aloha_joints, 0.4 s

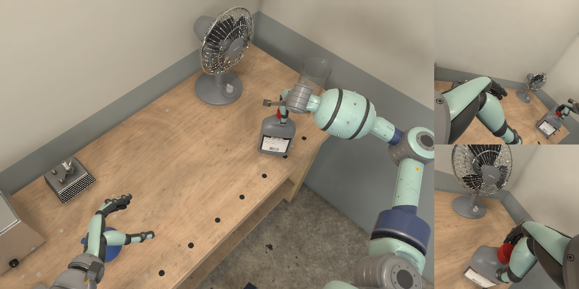R joints 106 75 -94 103 59 -93 79, 532 -510 211, 0 0 -100, 58 -82 0, 53, tips 15 13 124, 24 82 125, 6 81 125, -10 41 61. L joints 119 57 -105 116 107 -25 72, 519 62 354, -12 -86 -49, -99 14 0, 88, tips 15 5 125, 21 -98 126, 4 -98 125, -12 -99 122. Torso joints 416. Camera 208 134 1043, 39 -40 -83, -70 -71 1
[2.071, 0.996, -1.824, 2.028, 1.865, -0.430, 1.249, 0.91, 0.015, 0.005, 0.125, 0.021, -0.098, 0.126, 0.004, -0.098, 0.125, -0.012, -0.099, 0.122, 1.842, 1.308, -1.641, 1.794, 1.036, -1.628, 1.374, 0.55, 0.015, 0.013, 0.124, 0.024, 0.082, 0.125, 0.006, 0.081, 0.125, -0.010, 0.041, 0.061, 0.416]

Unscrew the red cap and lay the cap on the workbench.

[2.072, 0.996, -1.825, 2.028, 1.865, -0.431, 1.250, 0.91, 0.015, 0.004, 0.125, 0.021, -0.098, 0.126, 0.004, -0.098, 0.125, -0.012, -0.099, 0.122, 1.851, 1.299, -1.633, 1.788, 1.041, -1.654, 1.381, 0.57, 0.015, 0.012, 0.125, 0.024, 0.081, 0.125, 0.006, 0.082, 0.125, -0.010, 0.041, 0.066, 0.416]
